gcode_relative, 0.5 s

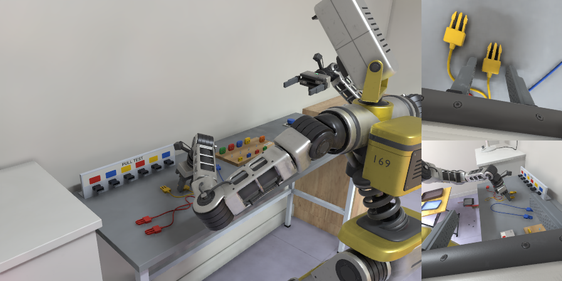R 415 -99 1118, -10 98 -18, 99 11 7, 110. L 450 371 816, 43 8 -90, 18 -98 0, 46. Base. Camera -502 851 1405, 80 -48 -37, -52 -85 0

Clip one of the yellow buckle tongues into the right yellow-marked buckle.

T2 G91 G1 X0.1 Y-0.1 Z-0.3 A0.0 B0.0 C0.0 S11.9
